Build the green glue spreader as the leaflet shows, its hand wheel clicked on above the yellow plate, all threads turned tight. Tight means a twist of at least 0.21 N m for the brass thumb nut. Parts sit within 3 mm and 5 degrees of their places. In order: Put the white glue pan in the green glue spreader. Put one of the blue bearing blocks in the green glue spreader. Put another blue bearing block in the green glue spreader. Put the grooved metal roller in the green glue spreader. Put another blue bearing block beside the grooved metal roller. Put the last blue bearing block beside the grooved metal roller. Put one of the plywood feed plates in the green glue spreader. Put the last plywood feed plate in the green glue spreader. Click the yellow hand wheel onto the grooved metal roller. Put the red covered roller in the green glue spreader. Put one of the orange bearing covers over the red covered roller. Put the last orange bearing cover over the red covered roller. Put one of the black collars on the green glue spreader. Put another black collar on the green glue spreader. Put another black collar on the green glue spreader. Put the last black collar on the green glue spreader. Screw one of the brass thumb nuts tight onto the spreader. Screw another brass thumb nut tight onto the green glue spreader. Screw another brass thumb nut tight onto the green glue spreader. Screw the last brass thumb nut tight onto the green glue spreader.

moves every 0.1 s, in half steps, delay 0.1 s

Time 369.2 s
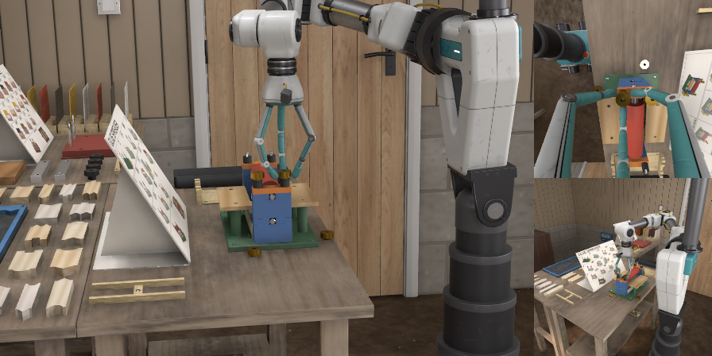C514 R510610699500600500403500524033t500477699i520511700m480512700e526527785

R503498497500340500500
R502498499500382500500
R502496499500430500500
hold
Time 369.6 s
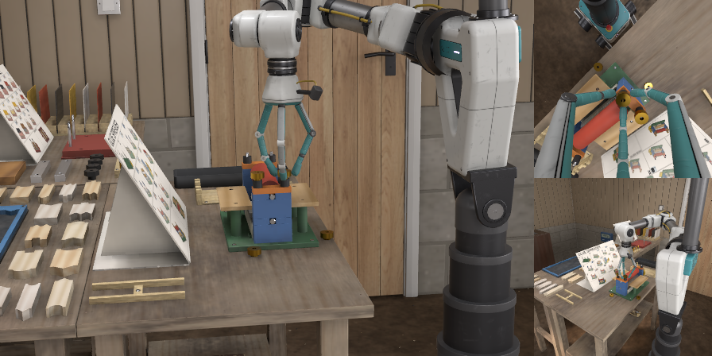C514 R510610699500600500414500448033t500477699i520511700m480512700e526529785

hold
R503498497
hold
Rt500502500i497498500m503498500
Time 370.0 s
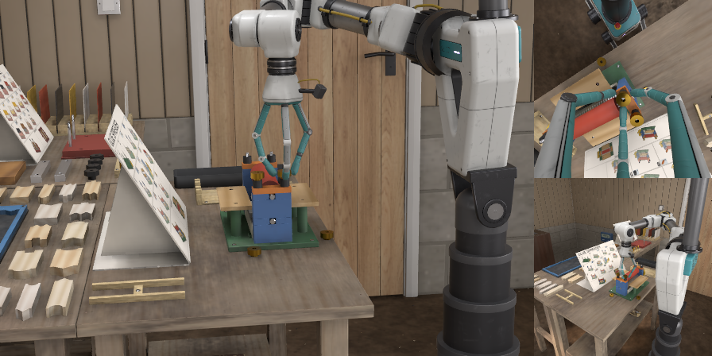C514 R510610699500600500419500442033t500477699i520511700m480512700e526529785

Rt500508500i493496500m508495500
Rt500501500i498499500m502499500
Rt500506498i492495497m508495497
Rt500513495i482490492m518490492
Rt500521492i473484487m527484487
